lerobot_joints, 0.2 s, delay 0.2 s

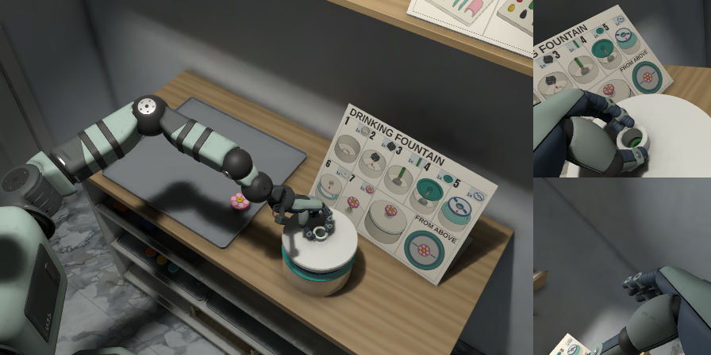R joints 136 123 52 132 9 -2 -11, 445 -335 341, 54 83 16, 83 -55 4, 81, tips 13 -10 103, 18 89 104, 3 90 105, -11 90 102. L joints 105 38 66 83 38 21 -15, 684 196 160, 30 -37 -88, -90 -43 -12, 26, tips 13 -20 104, 20 -56 105, 5 -61 106, -8 -36 47. Torso joints 674. Camera 503 -506 1193, 5 65 -76, 100 -8 0
{"right_j1.pos": 135.5, "right_j2.pos": 122.7, "right_j3.pos": 51.5, "right_j4.pos": 131.7, "right_j5.pos": 8.7, "right_j6.pos": -2.2, "right_j7.pos": -11.5, "right_grip.pos": 100, "right_thumb_x.pos": 12.5, "right_thumb_y.pos": -10.3, "right_thumb_z.pos": 103.3, "right_index_x.pos": 17.8, "right_index_y.pos": 89.0, "right_index_z.pos": 104.3, "right_middle_x.pos": 3.3, "right_middle_y.pos": 89.6, "right_middle_z.pos": 105.3, "right_ring_x.pos": -10.6, "right_ring_y.pos": 89.9, "right_ring_z.pos": 102.2, "left_j1.pos": 104.7, "left_j2.pos": 38.0, "left_j3.pos": 65.8, "left_j4.pos": 82.8, "left_j5.pos": 37.7, "left_j6.pos": 20.6, "left_j7.pos": -15.3, "left_grip.pos": 32, "left_thumb_x.pos": 13.2, "left_thumb_y.pos": -19.9, "left_thumb_z.pos": 104.0, "left_index_x.pos": 19.8, "left_index_y.pos": -56.3, "left_index_z.pos": 104.7, "left_middle_x.pos": 4.9, "left_middle_y.pos": -60.7, "left_middle_z.pos": 105.8, "left_ring_x.pos": -8.3, "left_ring_y.pos": -36.0, "left_ring_z.pos": 47.0, "t1.pos": 674.3}

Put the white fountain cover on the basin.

{"right_j1.pos": 135.6, "right_j2.pos": 122.7, "right_j3.pos": 51.5, "right_j4.pos": 131.7, "right_j5.pos": 8.7, "right_j6.pos": -2.2, "right_j7.pos": -11.5, "right_grip.pos": 100, "right_thumb_x.pos": 12.5, "right_thumb_y.pos": -10.3, "right_thumb_z.pos": 103.3, "right_index_x.pos": 17.8, "right_index_y.pos": 89.0, "right_index_z.pos": 104.3, "right_middle_x.pos": 3.3, "right_middle_y.pos": 89.6, "right_middle_z.pos": 105.3, "right_ring_x.pos": -10.6, "right_ring_y.pos": 89.9, "right_ring_z.pos": 102.2, "left_j1.pos": 103.6, "left_j2.pos": 37.8, "left_j3.pos": 65.2, "left_j4.pos": 82.6, "left_j5.pos": 36.3, "left_j6.pos": 21.2, "left_j7.pos": -15.5, "left_grip.pos": 14, "left_thumb_x.pos": 13.6, "left_thumb_y.pos": -38.8, "left_thumb_z.pos": 98.3, "left_index_x.pos": 18.3, "left_index_y.pos": -48.8, "left_index_z.pos": 102.7, "left_middle_x.pos": 5.3, "left_middle_y.pos": -47.5, "left_middle_z.pos": 101.7, "left_ring_x.pos": -8.3, "left_ring_y.pos": -35.5, "left_ring_z.pos": 47.4, "t1.pos": 674.3}
